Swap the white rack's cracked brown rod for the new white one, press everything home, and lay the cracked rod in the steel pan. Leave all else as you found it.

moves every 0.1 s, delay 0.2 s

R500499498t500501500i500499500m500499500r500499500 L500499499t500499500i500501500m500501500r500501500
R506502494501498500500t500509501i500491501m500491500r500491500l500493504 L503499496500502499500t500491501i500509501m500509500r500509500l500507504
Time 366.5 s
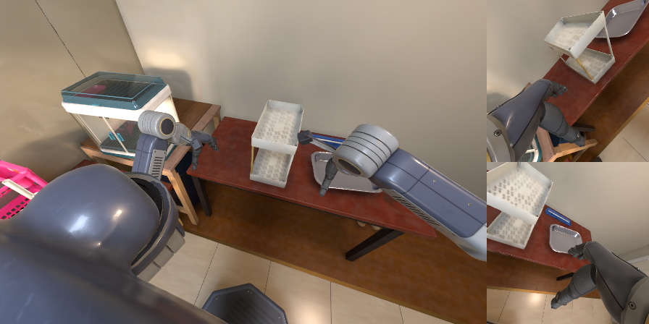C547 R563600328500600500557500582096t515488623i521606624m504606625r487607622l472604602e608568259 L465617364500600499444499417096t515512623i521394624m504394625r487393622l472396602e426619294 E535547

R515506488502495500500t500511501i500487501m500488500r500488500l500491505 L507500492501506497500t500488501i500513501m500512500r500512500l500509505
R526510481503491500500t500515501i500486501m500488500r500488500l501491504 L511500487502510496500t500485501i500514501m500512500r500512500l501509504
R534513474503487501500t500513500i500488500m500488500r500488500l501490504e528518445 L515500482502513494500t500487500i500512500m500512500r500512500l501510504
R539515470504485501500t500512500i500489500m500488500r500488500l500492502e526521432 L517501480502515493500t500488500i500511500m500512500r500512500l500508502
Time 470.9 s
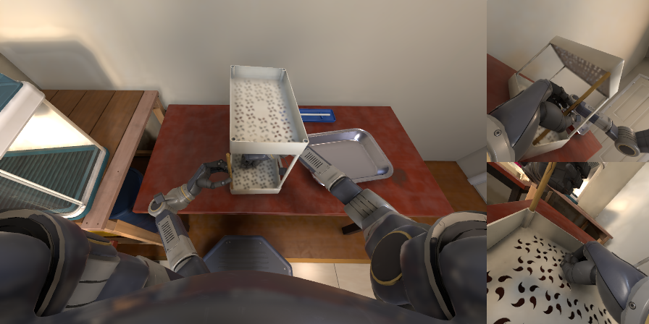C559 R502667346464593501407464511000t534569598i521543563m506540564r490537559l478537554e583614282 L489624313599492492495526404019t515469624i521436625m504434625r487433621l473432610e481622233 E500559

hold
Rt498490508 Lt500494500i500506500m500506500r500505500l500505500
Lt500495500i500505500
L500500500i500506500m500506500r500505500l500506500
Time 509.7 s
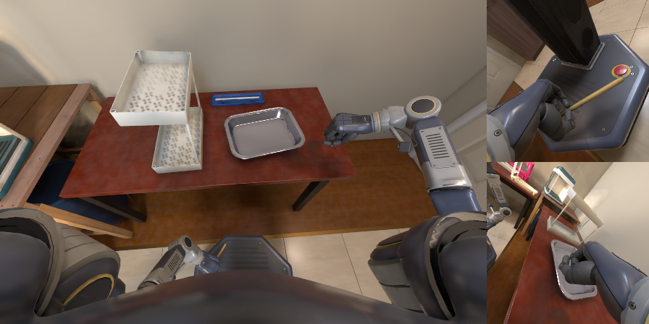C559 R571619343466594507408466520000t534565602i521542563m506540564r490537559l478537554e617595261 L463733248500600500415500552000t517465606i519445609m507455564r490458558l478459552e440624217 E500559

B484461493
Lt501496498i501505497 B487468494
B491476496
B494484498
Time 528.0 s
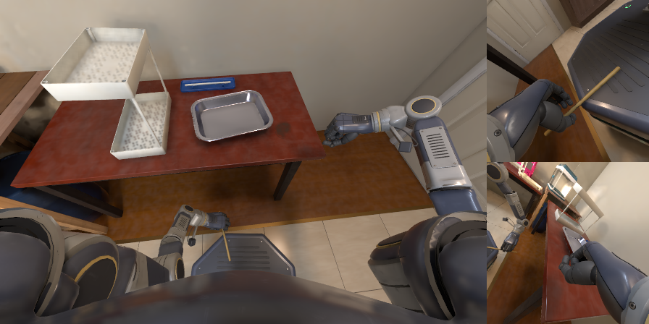C559 R571619342466594507408466520000t534565602i521542563m506540564r490537559l478537554e615595263 L472734292509599494401509493020t515470624i521435625m504434626r487435622l472433610e450631245 E500559

hold
hold
L501502502
L502505504
L502507504
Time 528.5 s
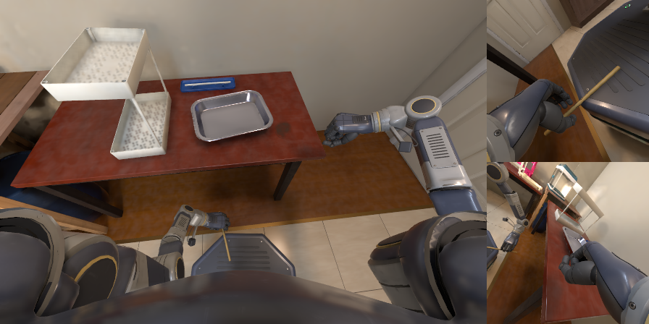C559 R571619342466594507408466520000t534565602i521542563m506540564r490537559l478537554e615595263 L472734292509599494401509493020t515471624i521435625m504435625r487435622l472433610e450631246 E500559

L500507502
L499505500
hold
L500500499
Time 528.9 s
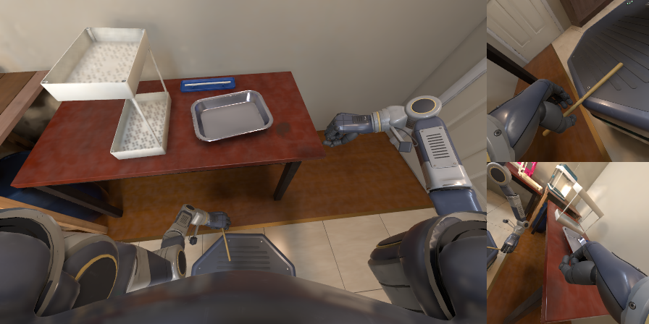C559 R571619342466594507408466520000t534565602i521542563m506540564r490537559l478537554e615595263 L473737293509599494401509493021t515471624i521435625m504435625r487435622l472433610e450631251 E500559

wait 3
Lt500496500i500504500m500505500r500506500l500506500
hold
L500499500i500504500m500505500r500506500l500506500
Lt500497500i500504500m500505500r500506500l500506500
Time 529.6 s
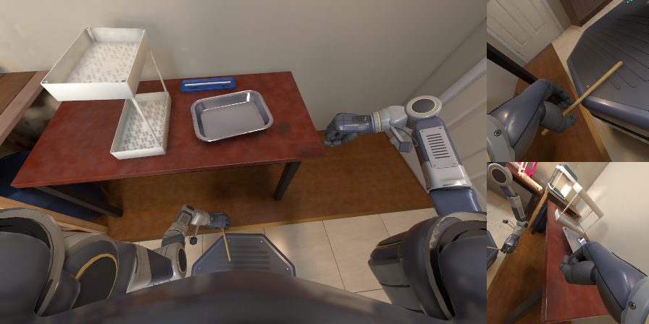C559 R571619342466594507408466520000t534565602i521542563m506540564r490537559l478537554e615595263 L473737293509599494401509493017t515469624i521437625m504437625r487438622l472436610e450631251 E500559

Li500504500m500505500r500506500l500506500
Lt500497500i500504500m500505500r500506500l500506500
Lt500497500i500499500m500505500r500505500l501505500
Lt500501500i500499500m500505500
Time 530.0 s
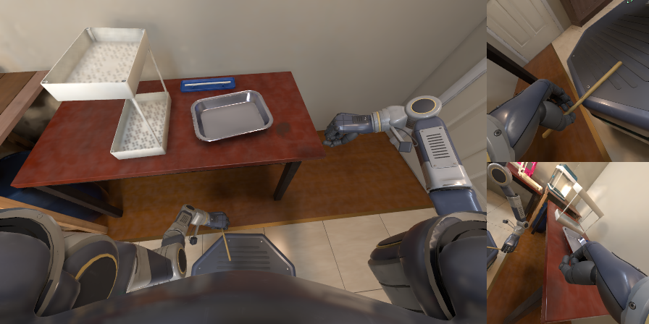C559 R571619342466594507408466520000t534565602i521542563m506540564r490537559l478537554e615595263 L473737293509599494401509493008t515466624i521441625m504444625r487445622l472444610e450631251 E500559

Lt500496499i500503499m500501499
Lt501488496i500508498m500501498
Lt501481494i499510497m500502498
Lt501482494m500504498l500499500
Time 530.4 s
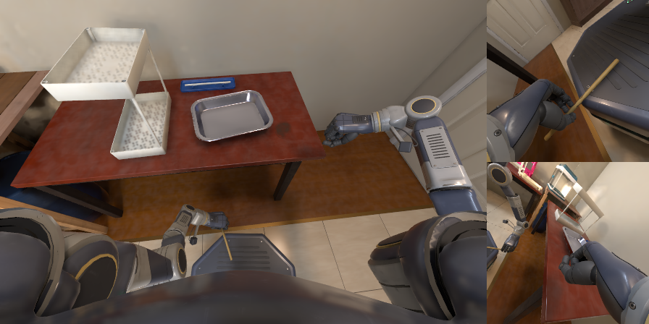C559 R571619342466594507408466520000t534565602i521542563m506540564r490537559l478537554e615595263 L473737293509599494401509493007t515466624i521442625m504446626r487449622l473448610e450631251 E500559

Li499510496m501506497r501503498l500500499
Li500511496r501505498
Lr501504498
Lr500503499
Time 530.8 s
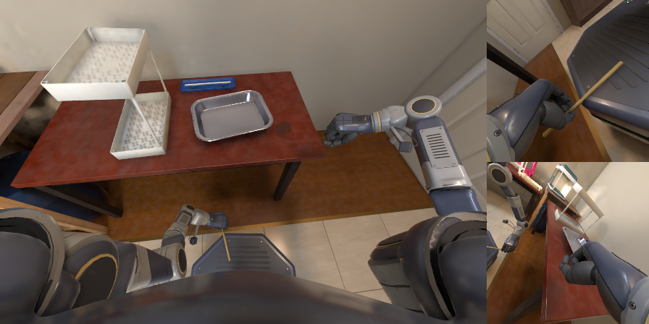C559 R571619342466594507408466520000t534565602i521542563m506540564r490537559l478537554e615595263 L473737293509599494401509493004t515463624i520442625m504445625r488449622l473447609e450631251 E500559

hold
hold
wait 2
R499497499 L500498500e500498500
R499491499e500491500 L500491500e500491500
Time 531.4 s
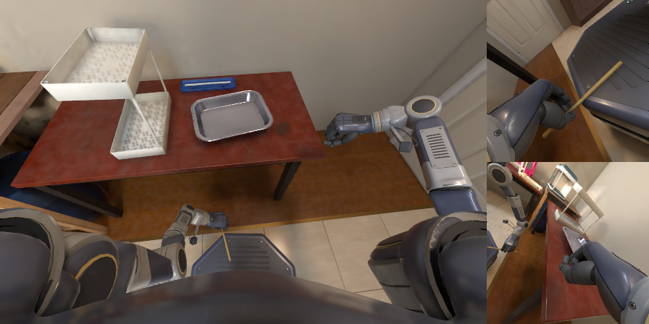C559 R571619342466594507408466520000t534565602i521542563m506540564r490537559l478537554e615595263 L473737293509599494401509493004t516463624i521442625m505446625r487450622l473448609e450631251 E500559

R500482499e500483500 L500483499e500483499
R500476499e500478501 L500477499e500479497
R499474499e501477501 L500474499e500479495
R499475499e500478501 L500475500e500479496
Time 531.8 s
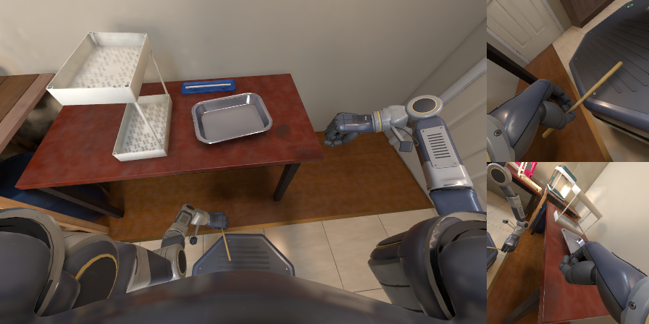C559 R572618342466594507408466520000t534565602i521542563m506540564r490537559l478537554e615595263 L473736293509599494401508493004t516463624i521442625m505446625r487450622l473448609e450631250 E500559

R499480499e499480501 L499481500e500479503
R499489499e499485500 L499489500e501482510
hold
hold
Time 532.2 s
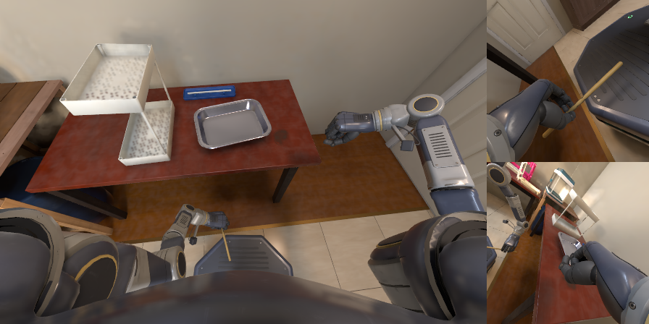C559 R571619342466594507408466520000t534565602i521542563m506540564r490537559l478537554e615595263 L473737293509599494401509493004t516463624i521442625m505446625r487450622l473448609e450631250 E500559

hold
hold
hold
L497493500500496500500
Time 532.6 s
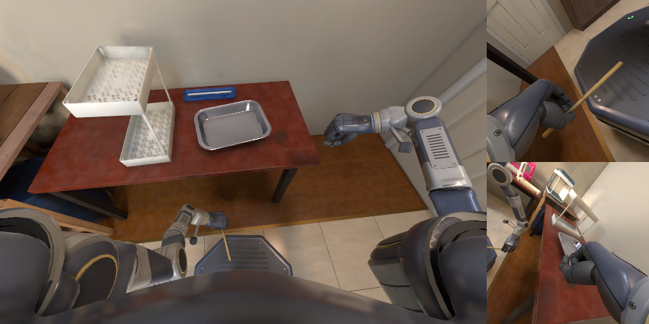C559 R571619342466594507408466520000t534565602i521542563m506540564r490537559l478537554e615595262 L473737293509599494401509493004t516463624i521442625m505446625r487450622l473448609e450631251 E500559

L493486501500491500500
L489478501501488500500
L487473502501485499500
L486471502500483499500
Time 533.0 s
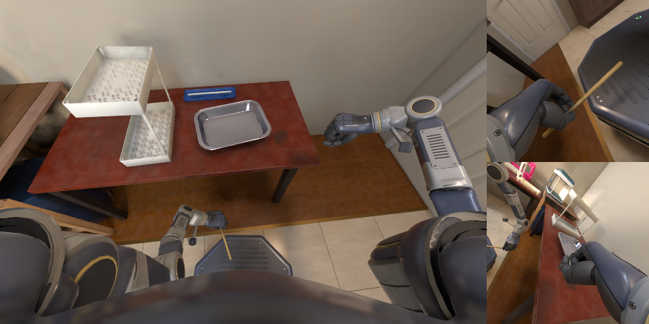C559 R571619342466594507408466520000t534565602i521542563m506540564r490537559l478537554e615595262 L470731294509599496402508482004t516463624i521442625m505446625r487450622l473448609e449631242 E500559

R499499500 L485471503500483499500
L485470503500483499500t499483494i499511496m500505498
L485470503500483500500
L486470502501483500500
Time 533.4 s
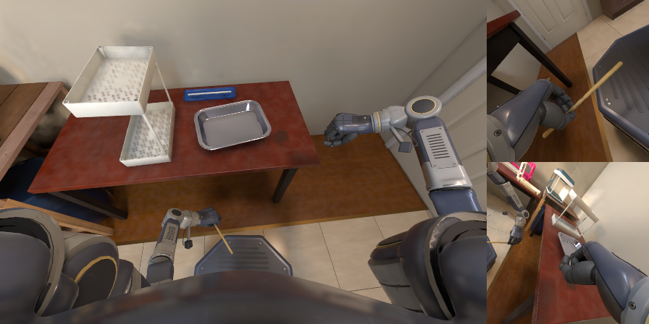C559 R571619342466594507408466520000t534565602i521542563m506540564r490537559l478537554e615595263 L464719295511599498410509458004t516463624i521442625m505446625r487450622l473448609e448628227 E500559

L486470503501483500500
L485470503500483499500
L485470504500483499500
L486469504500483500500
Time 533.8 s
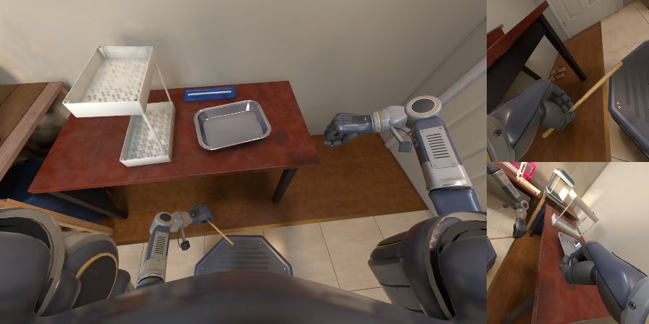C559 R571619343466594507408466520000t534565602i521542563m506540564r490537559l478537554e615595263 L458705297511599502424510436004t515464624i521442625m504446625r487450622l473448609e449624216 E500559

L486468504500483500500
L486468505501483500500
L486468506501483500500
L486467507500483500500
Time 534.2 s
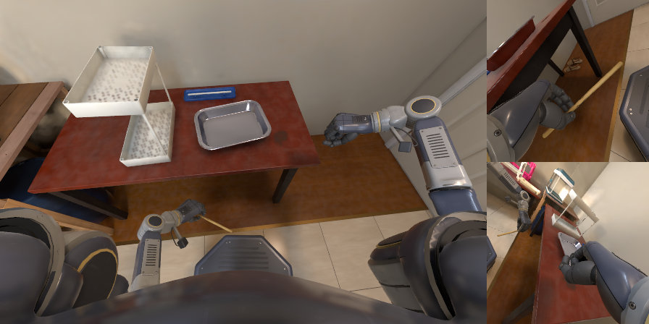C559 R571619343466594507408466520000t534565602i521542563m506540564r490537559l478537554e615595263 L451691299510599505443510419004t515464624i521442625m504446625r487450622l473448609e452620208 E500559

L486466507500483500500
L486466507500483500500
L487465508500483499500
L487465508500483499500
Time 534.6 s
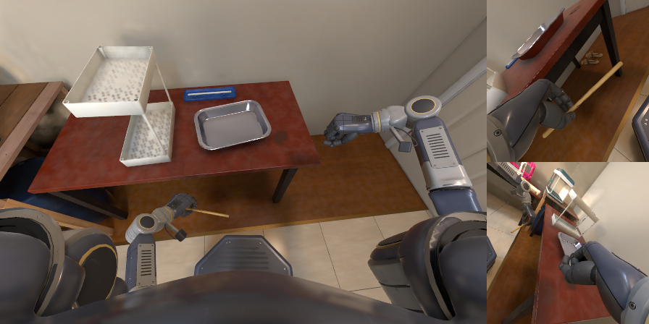C559 R571619343466594507408466520000t534565602i521542563m506540564r490537559l478537554e615595263 L445677302508599508466510407004t515464624i521442625m504446625r487450622l473448609e456618204 E500559

L486465509500483500500
L487464509500483500500
L487463509500483500500
L487464509500483500500
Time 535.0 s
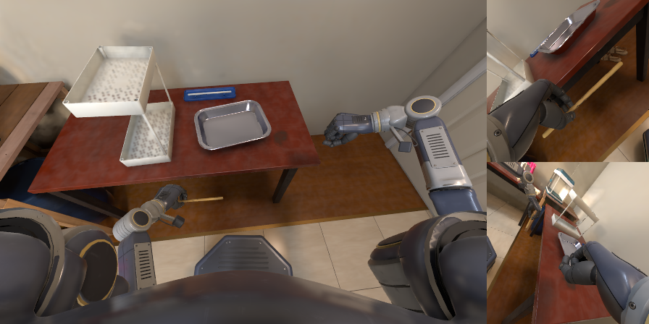C559 R571619343466594507408466520000t534565602i521542563m506540564r490537559l478537554e615595263 L440661307507599510491510401004t515464624i521442625m504446625r487450622l473448609e461617205 E500559

L487464509500484500500
L487465509500484500500
L488468508500484500500
L490474507500487500500
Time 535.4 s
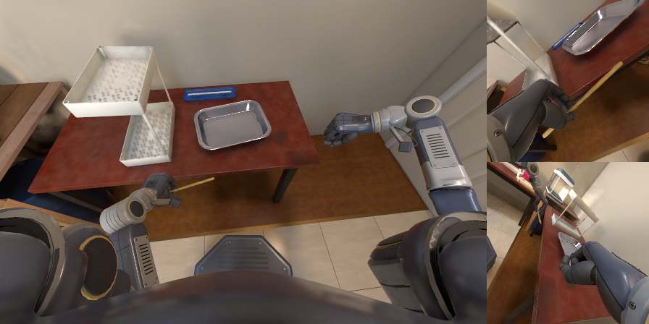C559 R571619343466594507408466520000t534565602i521542563m506540564r490537559l478537554e615595263 L434645311504599511516510402004t515464624i521442625m504446625r487450622l473448609e462621211 E500559

L493481505500492500500
L496490502500496500500
hold
hold
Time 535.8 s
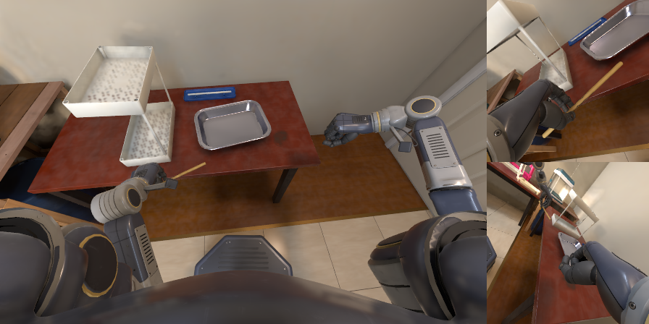C559 R571619343466594507408466520000t534565602i521542563m506540564r490537559l478537554e615595263 L431637313502599511530510405004t515464624i521442625m504446625r487450622l473448609e460624218 E500559

B501500499
B505500492
B514499479
B525498465
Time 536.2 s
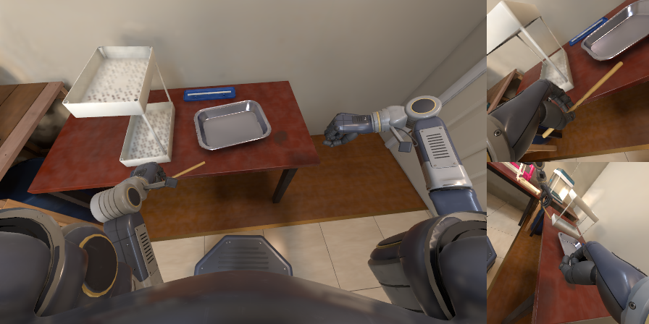C559 R571619343466594507408466520000t534565602i521542563m506540564r490537559l478537554e615595263 L431637313502599511530510405004t515464624i521442625m504446625r487450622l473448609e460624218 E500559

L500501502500500500500 B534497452
L500501502 B541497441
B545496433
B548495429
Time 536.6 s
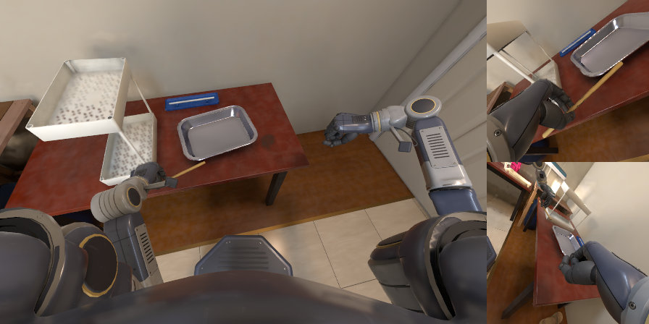C559 R571619343467594507408466520000t534565602i521542563m506540564r490537559l478537554e615595263 L431637313502599512530511405004t515464624i521442625m504446625r487450622l473448609e460624218 E500559

B549495429
B547495431
B543496437
B537497446
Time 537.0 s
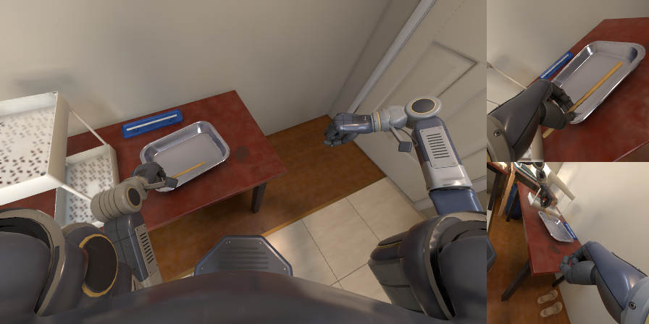C559 R572619342467594507408466521000t534565602i521542563m506540564r490537559l478537554e615595262 L431637313502599511530510405004t515464624i521442625m504446625r487450622l473448609e460624217 E500559

B529498457
B520499471
B509499486
hold
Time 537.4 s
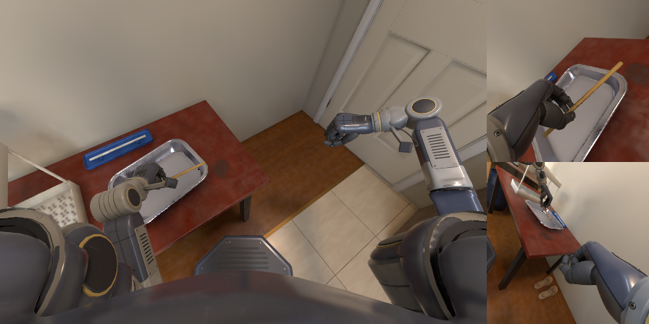C559 R571619342466594507408466521000t534565602i521542563m506540564r490537559l478537554e615595261 L431637313502599511530510405004t515464624i521442625m504446625r487450622l473448609e460624216 E500559

hold
hold
hold
hold
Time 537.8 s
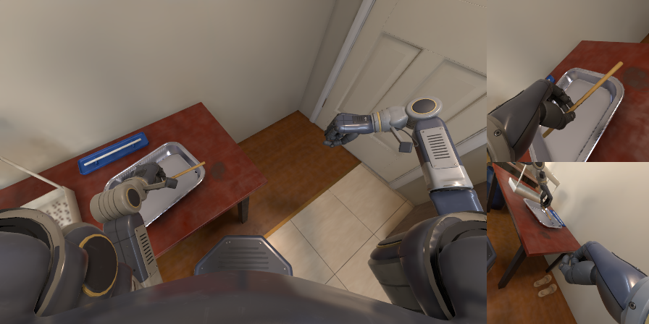C559 R571619343466594507408466520000t534565602i521542563m506540564r490537559l478537554e615595263 L431637313502599512530511405004t515464624i521442625m504446625r487450622l473448609e460624218 E500559

hold
hold
L489505500501497500500
L478511501501493501500
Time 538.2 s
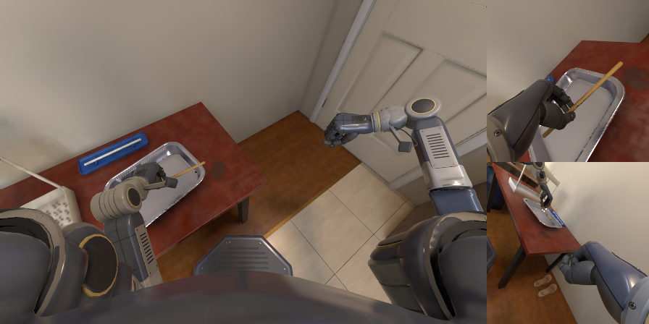C559 R571619343466594507408466520000t534565602i521542563m506540564r490537559l478537554e615595263 L431637313502599512530510405004t515464624i521442625m504446625r487450622l473448609e460624218 E500559

L471516502502490501500
L468517503502489501500
L468518503502489501500
L471519502502490501500
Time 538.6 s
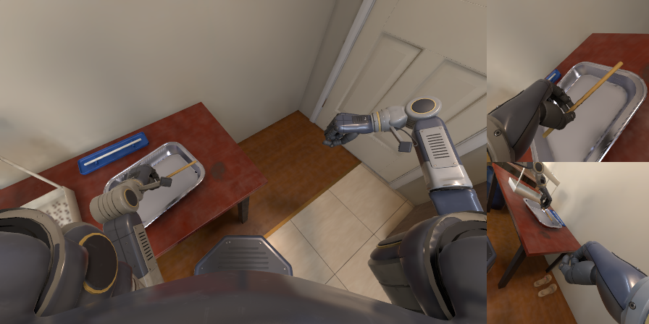C559 R571619343466594507408466520000t534565602i521542563m506540564r490537559l478537554e615595263 L420643314499599514542513410004t515464624i521442625m504446625r487450622l473448609e462624219 E500559

L478520501501493501500
L486520501501496501500
L493519500501497501500
L498517499
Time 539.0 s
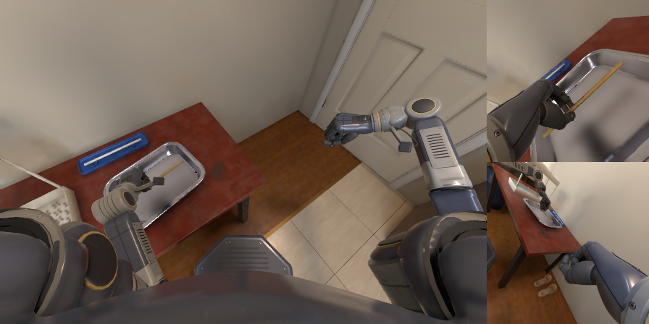C559 R571619343466594507408466520000t534565602i521542563m506540564r490537559l478537554e615595263 L410652316497599515551515415004t515464624i521442625m504446625r487450622l473448609e462625220 E500559

L500516499
L500515499
L500509499
hold
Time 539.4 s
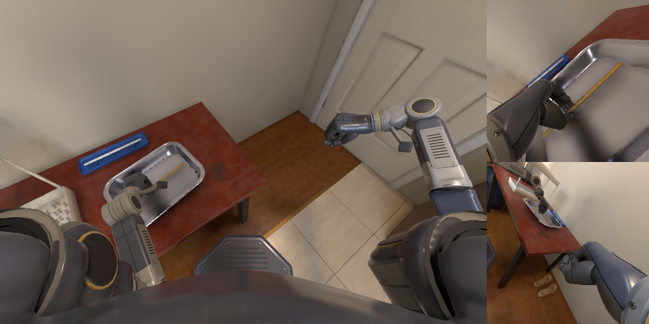C559 R571619343466594507408466520000t534565602i521542563m506540564r490537559l478537554e615595263 L409659315496599515552515416004t515464624i521442625m504446625r487450622l473448609e463624219 E500559

hold
L499500500t499491497i500506498m500502499r500501500
L499499500t500501500i500501500m500501500r500501500
L499497500t500502500i500498500m500499500r500499500l500498500
L500492499t500502500i500497500m500497500r500497500l500497500
